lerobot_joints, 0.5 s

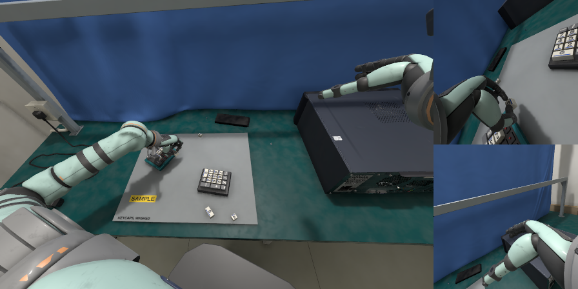R joints 72 26 -20 137 103 -164 -172, 449 -38 441, 44 70 -56, 86 -51 4, 81, tips 13 -10 103, 18 89 104, 3 90 105. L joints -4 64 1 118 73 -64 28, 413 386 72, 0 0 -100, -97 25 0, 5, tips 15 -26 90, 16 -50 91, 5 -38 54. Torso joints 226. Base. Camera 142 37 594, 55 31 -77, 43 -90 -6
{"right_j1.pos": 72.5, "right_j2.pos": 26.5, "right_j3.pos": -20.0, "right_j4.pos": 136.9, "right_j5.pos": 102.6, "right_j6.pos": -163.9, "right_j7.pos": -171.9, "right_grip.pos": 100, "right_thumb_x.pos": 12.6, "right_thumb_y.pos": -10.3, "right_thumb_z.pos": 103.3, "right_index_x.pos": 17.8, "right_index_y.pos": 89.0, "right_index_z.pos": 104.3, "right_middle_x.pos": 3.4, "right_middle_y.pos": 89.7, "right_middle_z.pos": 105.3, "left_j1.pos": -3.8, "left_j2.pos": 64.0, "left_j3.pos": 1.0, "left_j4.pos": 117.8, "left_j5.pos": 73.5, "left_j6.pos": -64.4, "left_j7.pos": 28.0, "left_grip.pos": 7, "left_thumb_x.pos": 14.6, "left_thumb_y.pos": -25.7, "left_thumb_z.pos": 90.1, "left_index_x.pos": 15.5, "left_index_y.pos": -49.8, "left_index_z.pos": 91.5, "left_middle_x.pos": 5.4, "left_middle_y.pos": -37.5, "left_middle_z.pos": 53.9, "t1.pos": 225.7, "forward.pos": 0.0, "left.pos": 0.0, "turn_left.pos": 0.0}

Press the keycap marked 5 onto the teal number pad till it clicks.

{"right_j1.pos": 72.4, "right_j2.pos": 26.3, "right_j3.pos": -19.9, "right_j4.pos": 136.8, "right_j5.pos": 102.5, "right_j6.pos": -164.0, "right_j7.pos": -172.0, "right_grip.pos": 100, "right_thumb_x.pos": 12.6, "right_thumb_y.pos": -10.3, "right_thumb_z.pos": 103.3, "right_index_x.pos": 17.8, "right_index_y.pos": 89.0, "right_index_z.pos": 104.3, "right_middle_x.pos": 3.4, "right_middle_y.pos": 89.6, "right_middle_z.pos": 105.3, "left_j1.pos": 1.0, "left_j2.pos": 48.2, "left_j3.pos": 1.9, "left_j4.pos": 123.5, "left_j5.pos": 52.0, "left_j6.pos": -109.9, "left_j7.pos": 98.9, "left_grip.pos": 0, "left_thumb_x.pos": 14.8, "left_thumb_y.pos": -29.5, "left_thumb_z.pos": 88.5, "left_index_x.pos": 16.1, "left_index_y.pos": -46.0, "left_index_z.pos": 89.7, "left_middle_x.pos": 5.4, "left_middle_y.pos": -37.5, "left_middle_z.pos": 53.8, "t1.pos": 225.6, "forward.pos": 0.0, "left.pos": 0.0, "turn_left.pos": 0.0}
